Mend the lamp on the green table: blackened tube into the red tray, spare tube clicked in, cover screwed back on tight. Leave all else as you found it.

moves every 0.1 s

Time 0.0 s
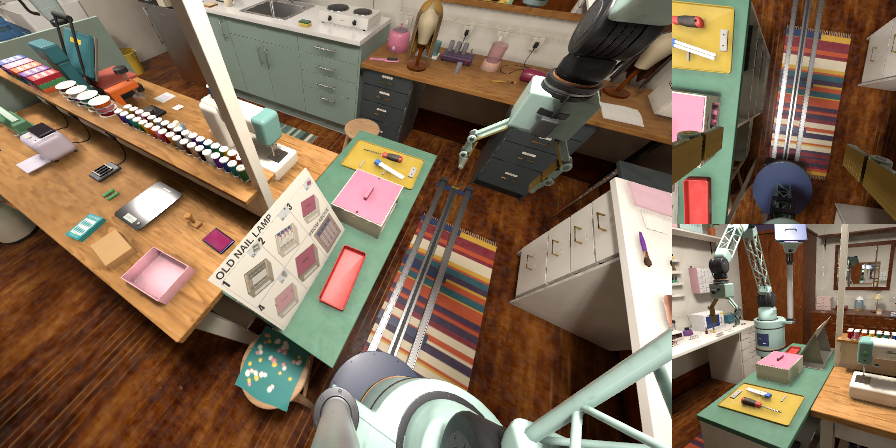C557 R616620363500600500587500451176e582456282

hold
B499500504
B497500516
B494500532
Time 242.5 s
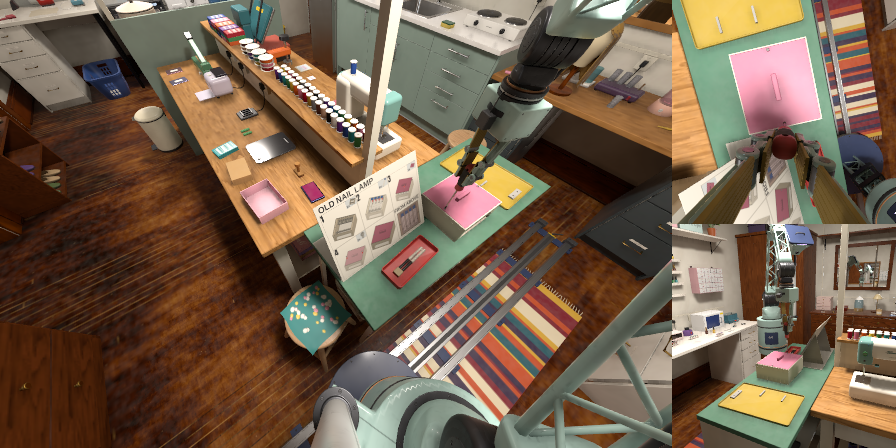C557 R603627374500600499517499401031e578461293

R500502501501543500500
R501502500501543500500
R501502501501543500500
R502502501500542500500
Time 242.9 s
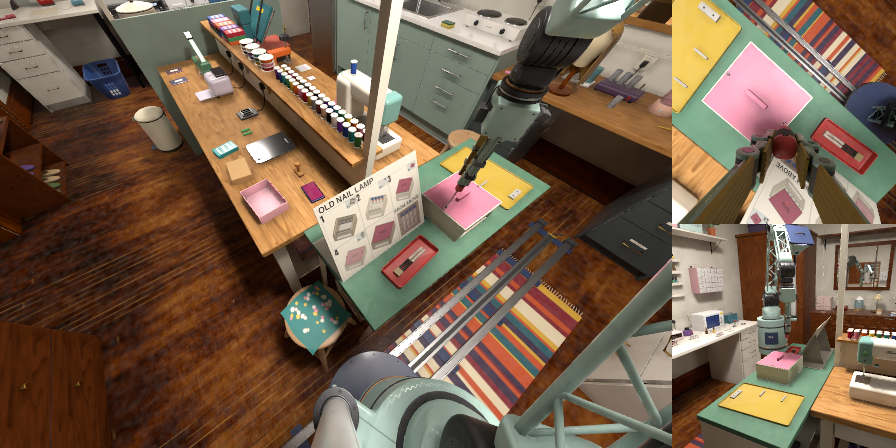C557 R603627374500600499456500410031e578461293

R502502500501542500500
R502502500501543500500
R501502500501543500500
R501502500500543500500
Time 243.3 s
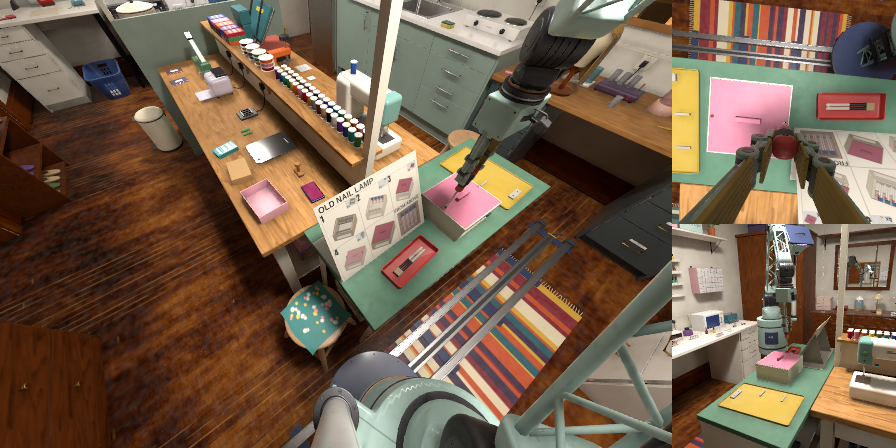C557 R604627374500600500412500452031e579461293

R501502500500543500500
R501502499500542500500
R501502499500528500500
R500502500500512500500
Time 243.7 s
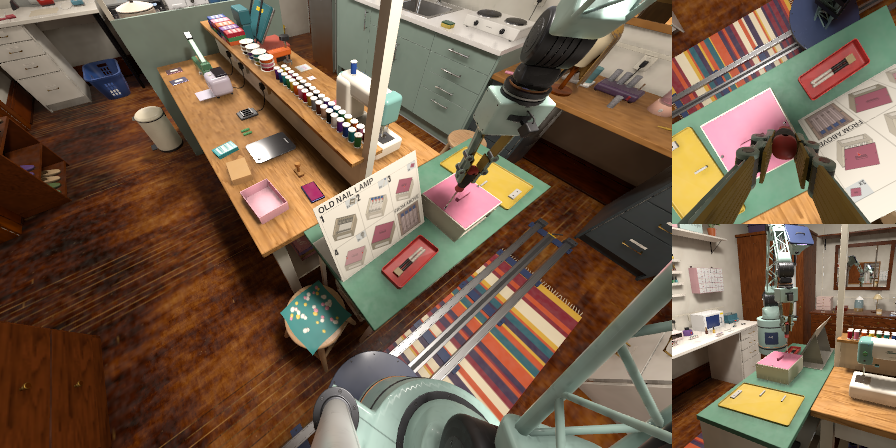C557 R604627374500600500400500505031e579461293

hold
hold
R500499500500493500500
R500496500500485500500
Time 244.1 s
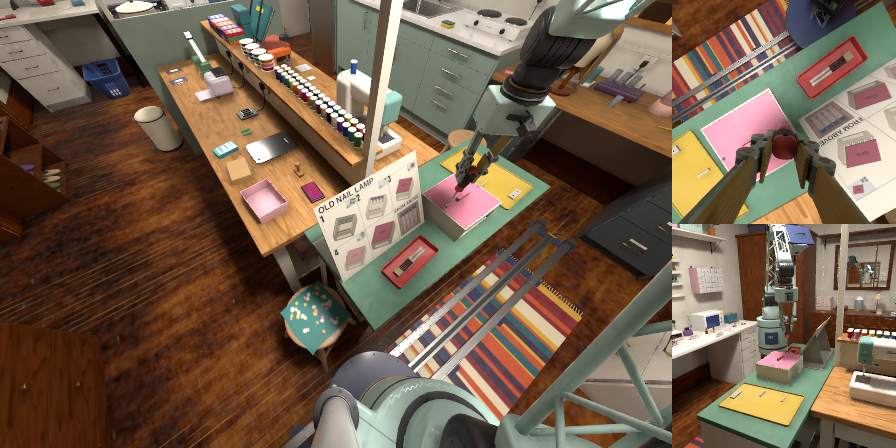C557 R604627374500600500400500504031e579461293

R499495500500473500500
R499497500500464499500
R498500501500460500500
R499500501500459500500
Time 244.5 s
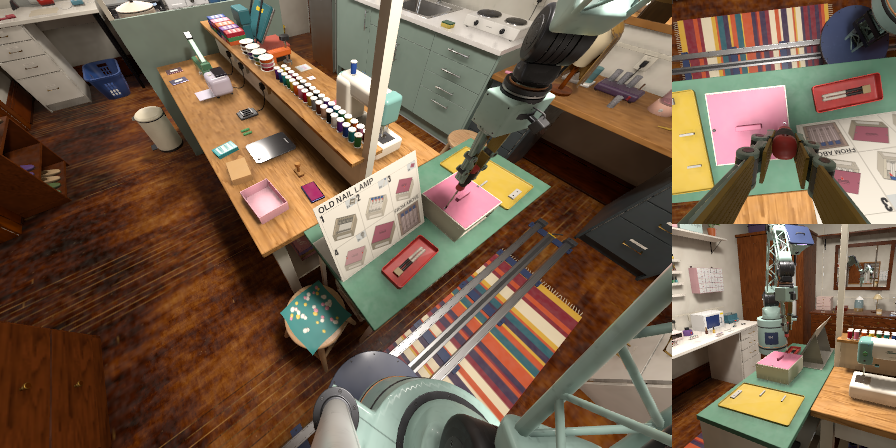C557 R603626374500600500409500457031e578461292

R499500500500459500500
R499500499500459500500
R499500499500459500500
R499499500500459501500
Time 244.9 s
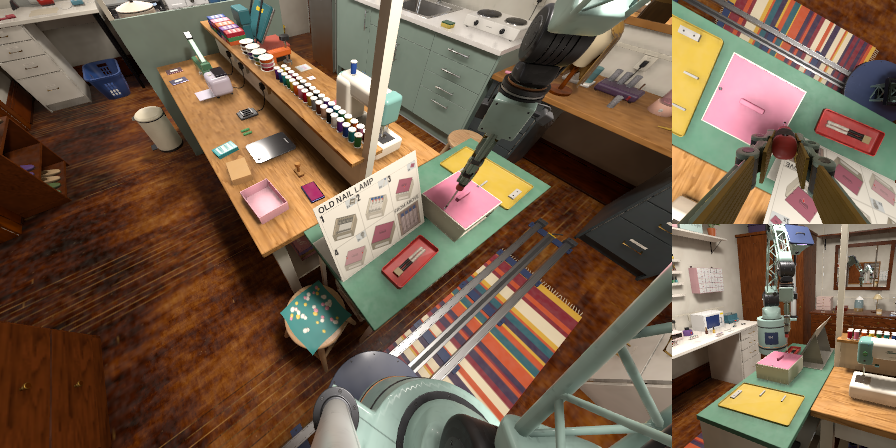C557 R603626374500600500450500413031e578461292

R499499500500459501500
R499500499500459500500
R499500499500459500500
R499500499500459500500
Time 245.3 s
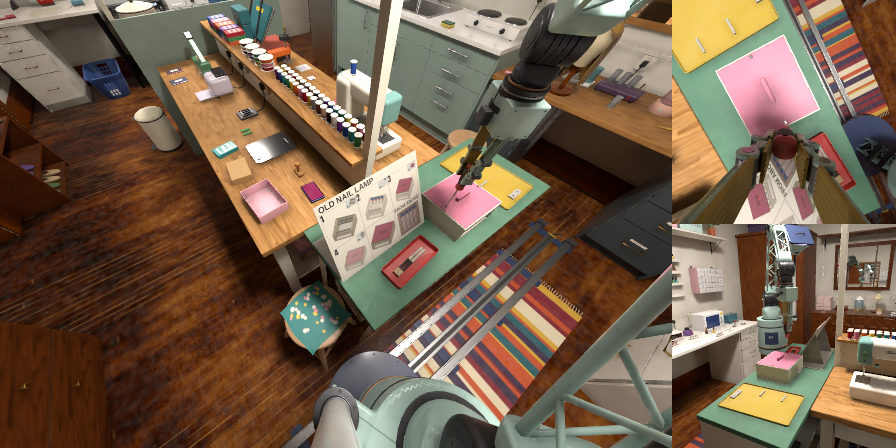C557 R603626374500600500508500400031e578460292

R500500499500459500500
R500500499500459500500
R500499499500459500500
R500499499500459500500
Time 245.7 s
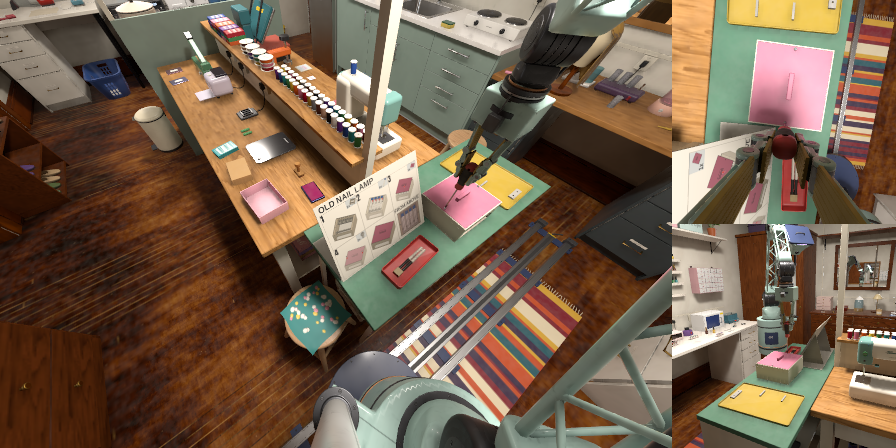C557 R603626373500600500563500422031e578460291

R500500499500459500500
R501500499500459500500
R501500499500459500500
R501500498500459500500
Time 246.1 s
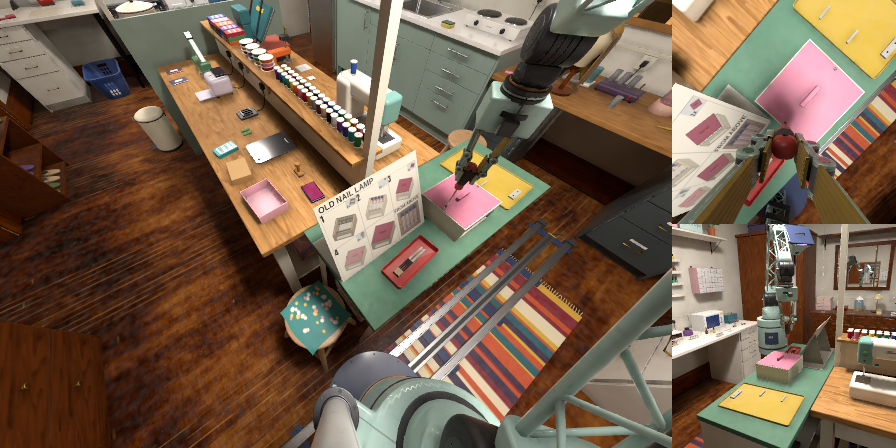C557 R603626373500600500596500472031e578460291

R500500499500459500500
R501500499500459499500
R501500500500459499500
R501500500500459500500
